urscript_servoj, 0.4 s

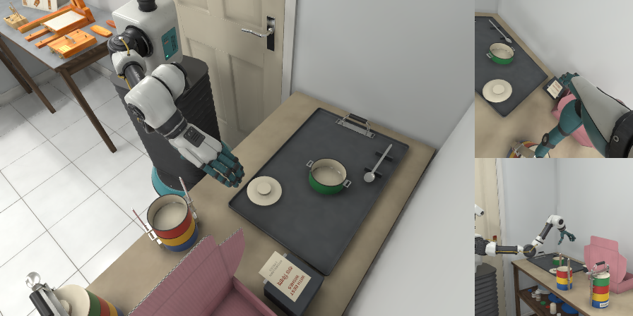R joints 82 32 69 29 -109 -14, 612 -471 1089, 0 0 -100, 100 7 0, 96, tips 15 -33 110, 21 126 110, 4 127 112, -12 127 108, -30 122 87. Torso joints 230. Base. Camera 922 -786 1649, -37 51 -77, 86 50 -9
servoj([1.4360, 0.5547, 1.2038, 0.5017, -1.9023, -0.2438])
rq_move(0)
set_thumb([0.015, -0.033, 0.110])
set_index([0.021, 0.126, 0.110])
set_middle([0.004, 0.127, 0.112])
set_ring([-0.012, 0.127, 0.108])
set_little([-0.030, 0.122, 0.087])
set_torso([0.230])
set_base([0.000, 0.000, 0.0000])

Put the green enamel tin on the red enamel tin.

servoj([1.4291, 0.5627, 1.2295, 0.5134, -1.9154, -0.2343])
set_thumb([0.015, -0.032, 0.110])
set_ring([-0.013, 0.127, 0.108])
set_little([-0.030, 0.123, 0.087])
set_base([0.039, -0.009, 0.1600])
